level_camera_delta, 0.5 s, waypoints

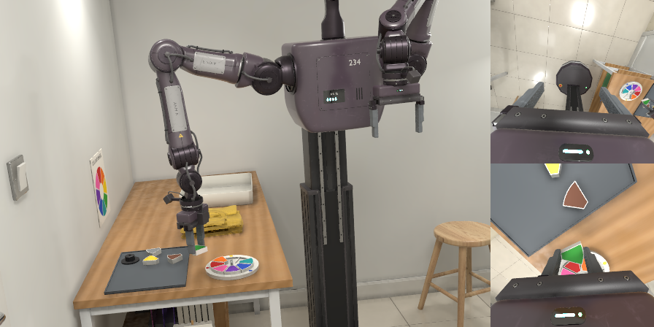R -198 608 1590, 0 100 0, 45 0 90, 43. L 376 276 1449, 0 100 0, -99 0 -16, 110. Base. Camera 678, -2 22 97, 100 8 0

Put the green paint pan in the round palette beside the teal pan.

R614509507500526500498 L500500500500500500500 B500500500
